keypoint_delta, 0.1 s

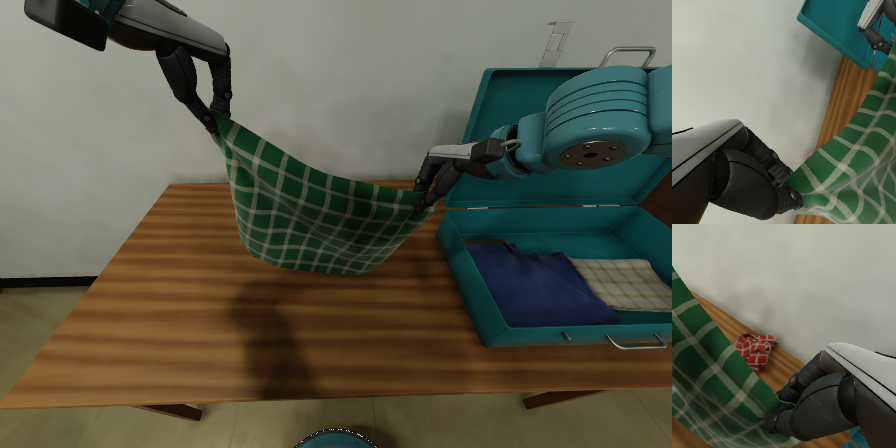R 144 270 315, -32 95 -4, -16 -1 99, 0, tips 14 40 125, 21 51 126, 3 49 126. L -159 128 317, -12 97 20, -53 11 -84, 0, tips 14 -40 125, 21 -51 126, 4 -50 125. Base. Head 0 46. Camera 560, 0 72 70, 100 0 0

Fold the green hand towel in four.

R499488501523507502522507502t502514496i499490496m501496498 L494522506505504480505504490t502488496i500509496m500504498 B500500500 E500500
